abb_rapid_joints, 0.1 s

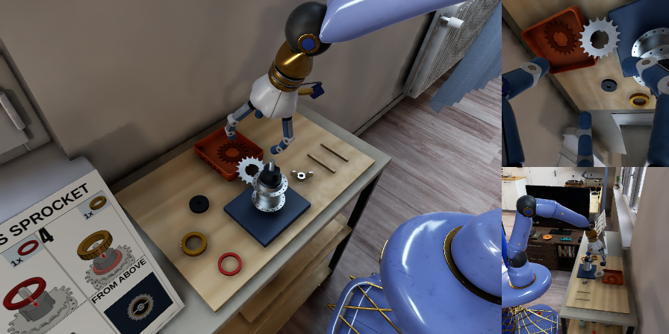R joints 34 19 45 107 -23 42 -91, 554 25 166, 32 1 -95, -37 92 -12, 88, tips 0 -52 147, 45 26 147, -45 26 147. Torso joints 405. Camera 311 477 635, 32 -58 -75, -86 -51 2
MoveAbsJ [34.1,18.9,44.7,107.1,-22.7,42.2,-91.5], vmax, fine, tool0;
g_MoveTo 88.3;
Set_thumb [0.0,-51.9,147.0];
Set_index [45.5,26.0,147.0];
Set_middle [-45.3,25.8,146.7];
Set_torso [404.5];

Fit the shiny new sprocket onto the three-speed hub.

MoveAbsJ [32.0,22.4,43.5,106.8,-27.9,42.1,-94.7], vmax, fine, tool0;
g_MoveTo 88.9;
Set_thumb [0.0,-51.4,147.0];
Set_index [45.8,26.1,147.0];
Set_middle [-45.7,25.9,146.7];
